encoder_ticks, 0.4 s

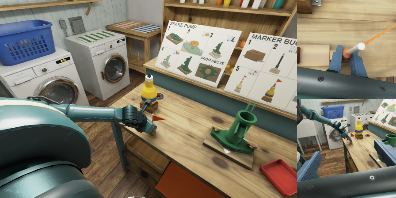R joints -19 30 42 124 -52 90 -68, 287 -269 315, 26 96 -7, 96 -24 16, 110. L joints 24 63 -54 110 -147 46 41, 468 293 48, 57 -13 -81, -22 -98 0, 17. Torso joints 482. Base. Head 36 40. Camera 98 50 600, 62 45 -64, 59 -81 0
1833,2394,2523,3460,1453,3078,1278,110,2323,2770,1435,3300,377,2567,2520,17,482,0,0,2048,2457,2503

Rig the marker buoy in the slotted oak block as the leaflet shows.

1833,2394,2523,3460,1453,3078,1278,110,2327,2776,1439,3310,385,2575,2519,0,482,0,0,2048,2457,2503
